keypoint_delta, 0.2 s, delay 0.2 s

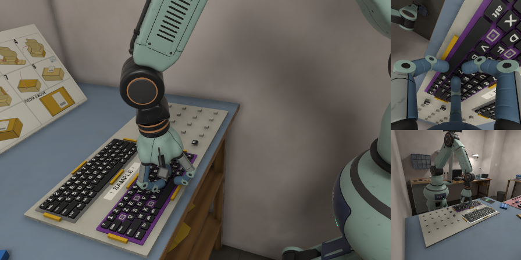R -68 422 473, 10 99 10, -94 7 33, 25, tips 0 -21 132, 17 9 129, -18 10 132. Base. Camera 435, -1 52 85, 100 2 0

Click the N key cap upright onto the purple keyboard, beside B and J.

R501500501506500499498501502t500500500i502502505m500500500 B500500500
